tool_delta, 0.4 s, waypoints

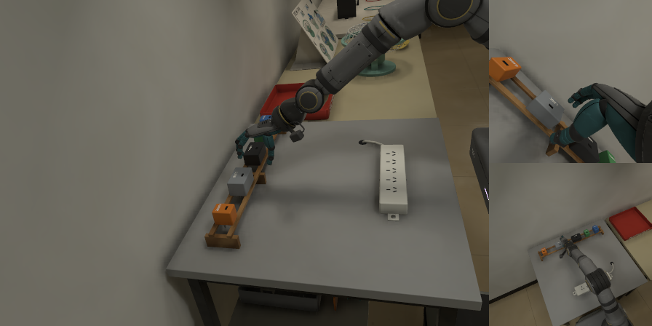R -65 500 855, -28 96 7, -92 -28 27, 62, tips 13 2 105, 18 77 106, 3 77 105. Base. Camera 1399, -9 51 85, 98 18 0

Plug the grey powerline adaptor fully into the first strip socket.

R537537511505499501501t500501500m500500500 B500500500
